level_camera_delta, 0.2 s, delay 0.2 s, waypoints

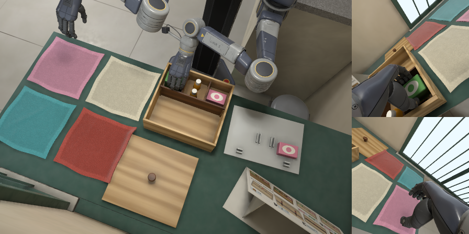R -310 887 695, 0 100 0, -40 0 -91, 62, tips 15 8 125, 21 85 125, 4 86 125, -12 86 122, -28 89 109. L 64 1037 574, 0 100 -1, 39 1 92, 55, tips 15 -13 125, 21 -82 125, 4 -83 125, -13 -82 122, -27 -84 109. Base. Camera 1130, 6 93 36, 100 -7 0

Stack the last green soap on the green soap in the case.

R500500500500500500499t500500500i500500501m500500500r500500500l500501500 L500492500500500500509t500507499i500500500m500494500r500500500l500500500 B500500500
